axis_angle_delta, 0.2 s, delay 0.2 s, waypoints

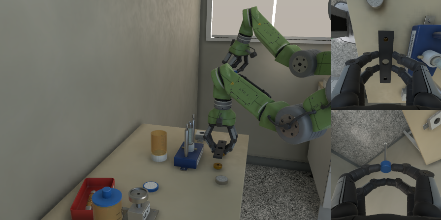R 537 -414 250, 31 -15 -94, 43 90 0, 17, tips 18 -16 131, 18 17 131, -18 5 130, -18 -6 130. L 437 -15 55, 0 0 -100, 98 20 0, 24, tips 19 19 146, 18 -21 146, -18 -21 146, -18 20 146. Base. Camera 119 941 519, 47 -83 -31, -87 -49 0

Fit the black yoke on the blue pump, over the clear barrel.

right position: 0.0 0.1 0.0; rotation: -0.01 0.27 0.96 0.5; gripper: 0.3; thumb: 0.0 1.4 -0.9; index: 0.1 -2.3 -1.6; middle: 0.0 -2.1 -1.5; ring: 0.0 2.0 -1.5
left position: 1.4 0.4 7.1; rotation: -0.48 -0.86 0.14 0.1; gripper: 1.0; thumb: 0.0 -1.6 -0.6; index: 0.0 2.3 -0.9; middle: 0.0 2.1 -0.9; ring: 0.0 -2.3 -0.9
base: 0.0 -0.1 0.0
